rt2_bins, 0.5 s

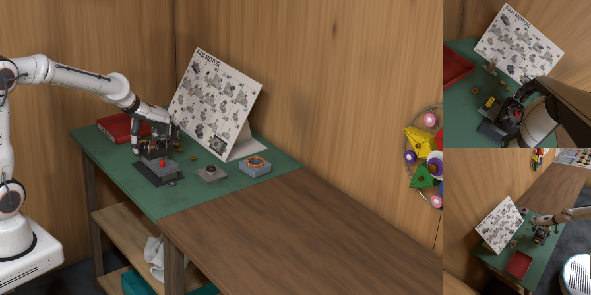R 626 15 90, 3 0 -100, 98 -17 3, 100, tips 21 6 177, 34 127 178, 9 127 178, -14 57 94, -30 55 85. Camera -601 -1577 1217, 61 62 -49, 72 -69 2

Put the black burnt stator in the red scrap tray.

0 128 128 128 128 128 128 91 128 132 128 128 121 128 128 121 128 128 128 128 128 128 128
